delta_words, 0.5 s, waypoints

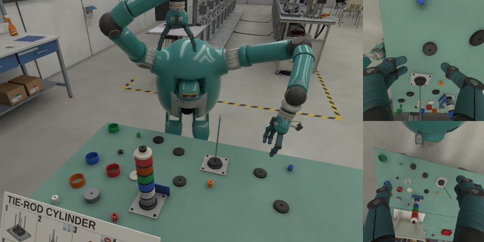R -16 285 1019, 0 100 0, 100 0 -1, 126, tips 0 -75 146, 12 74 147, -12 74 147. L 368 620 774, -21 98 -3, -10 -5 -99, 68, tips 0 45 144, 12 -40 143, -12 -40 143. Base. Camera 746, 0 54 84, 100 -1 0

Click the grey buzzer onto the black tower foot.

R right 0 L left 14 down 84 near 17 tipaway 3 ccw 33 tipleft 4 close 5t500497497i500500499m500500499
